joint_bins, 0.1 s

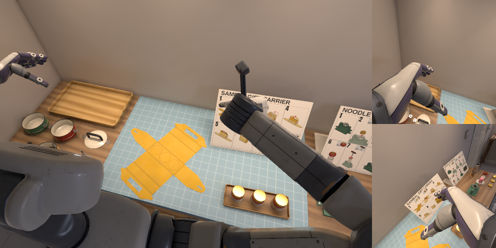R joints 5 120 18 132 81 -69 144, 480 -328 1299, 61 36 -71, 35 -92 -17, 96, tips 15 -12 123, 21 106 124, 4 106 125, -13 107 122, -28 104 102. L joints 37 51 14 121 65 -89 65, 522 333 1315, 44 -63 -64, -88 -44 -17, 96, tips 15 12 123, 21 -106 124, 4 -106 125, -13 -107 122, -28 -104 102. Torso joints 782. Base. Camera -23 -234 1836, 60 9 -80, 15 -99 0

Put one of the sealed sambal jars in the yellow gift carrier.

117 116 131 128 120 133 109 255 128 128 128 128 128 128 128 128 128 128 128 128 128 128 128 128 128 128 128 128 128 128 255 128 128 128 128 128 128 128 128 128 128 128 128 128 128 128 128 128 128 128
